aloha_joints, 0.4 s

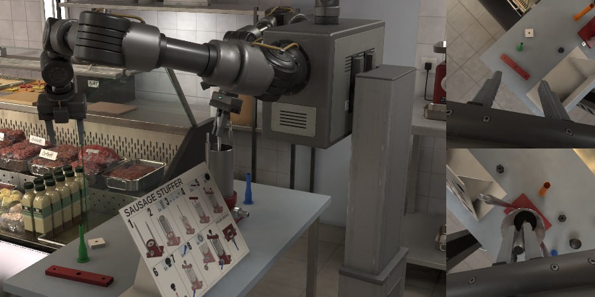R joints 97 31 -103 125 -62 -9 -65, 454 -118 316, 13 30 -95, 91 -41 0, 12. L joints 121 60 -122 98 -61 19 -99, 555 415 411, 24 -29 -93, -76 -65 0, 60. Torso joints 933. Base. Camera -587 1459 842, 52 -80 -29, -84 -54 0
[2.115, 1.053, -2.135, 1.709, -1.062, 0.330, -1.731, 0.54, 1.691, 0.549, -1.795, 2.177, -1.081, -0.154, -1.133, 0.11, 0.933, 0.000, 0.000, 0.000]

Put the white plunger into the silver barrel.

[2.115, 1.053, -2.136, 1.708, -1.062, 0.331, -1.732, 0.54, 1.689, 0.550, -1.795, 2.182, -1.081, -0.164, -1.131, 0.27, 0.933, 0.000, 0.000, 0.000]
